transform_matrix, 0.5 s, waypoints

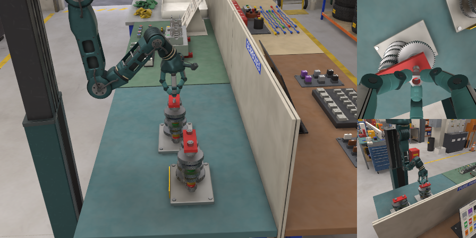R 375 15 250, 0 0 -100, -91 -43 0, 13, tips 0 -15 152, 13 7 152, -13 8 152. Base. Camera 201 -1336 914, 12 86 -50, 99 -16 -4
matrix: 0.425 -0.905 0.004 0.375 -0.905 -0.425 0.003 0.015 -0.001 -0.005 -1.000 0.250; gripper: 0.013; thumb: 0.000 -0.015 0.152; index: 0.013 0.007 0.152; middle: -0.013 0.008 0.152
base: 0.000 0.000 0.000

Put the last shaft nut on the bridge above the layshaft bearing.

matrix: 0.427 -0.904 0.004 0.375 -0.904 -0.427 0.001 0.015 0.001 -0.004 -1.000 0.234; gripper: 0.000; thumb: 0.000 -0.003 0.146; index: -0.003 -0.003 0.142; middle: 0.002 -0.001 0.143
